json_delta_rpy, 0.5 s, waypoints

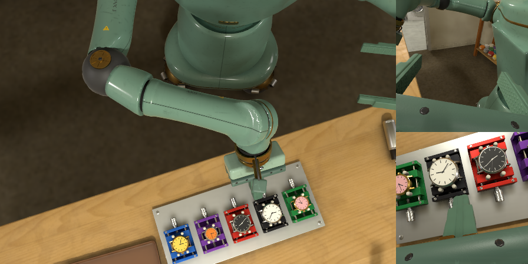R 681 69 835, 51 19 -84, 35 -94 0, 0. L 438 265 947, -13 -98 -16, -98 15 -13, 110. Camera 754 -56 1640, -24 -1 -97, -7 100 0

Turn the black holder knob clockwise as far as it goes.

{"right": {"position": {"x": -5.0, "y": 15.7, "z": 8.0}, "rotation": {"roll": 0.1, "pitch": -0.6, "yaw": -0.2}}, "left": {"position": {"x": 0.0, "y": 0.0, "z": 0.3}, "rotation": {"roll": 0.0, "pitch": -0.1, "yaw": 0.0}}}
